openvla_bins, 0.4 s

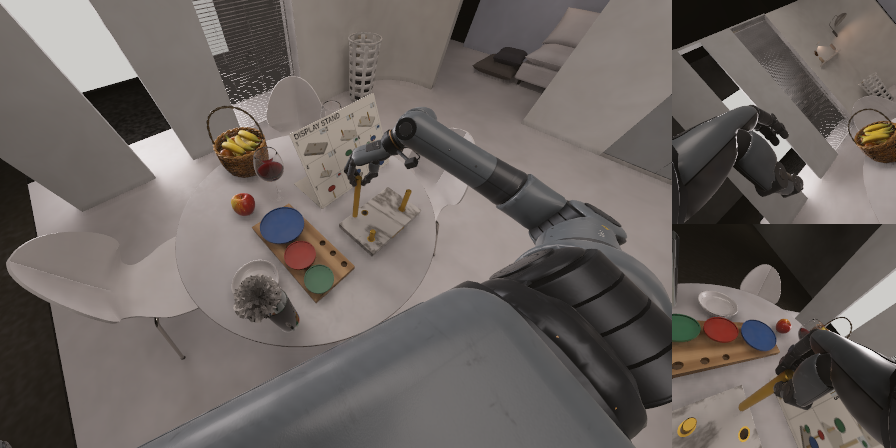R 71 -128 673, -8 56 83, -98 -18 2, 10, tips 16 35 122, 25 61 125, 6 62 124, -13 56 121. L -561 -123 340, -17 -4 99, 14 99 6, 60, tips 17 -9 124, 27 -85 125, 6 -85 125, -16 -85 121. Base. Head -24 55. Camera 1448, 0 -57 -82

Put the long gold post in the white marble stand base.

157 113 146 127 121 120 0 128 128 128 128 128 128 128 128 128 128 128 128 128 128 128 128 128 128 160 128 128 128 128 128 128 128 128 128 128 128 128 128 128 128 128 128
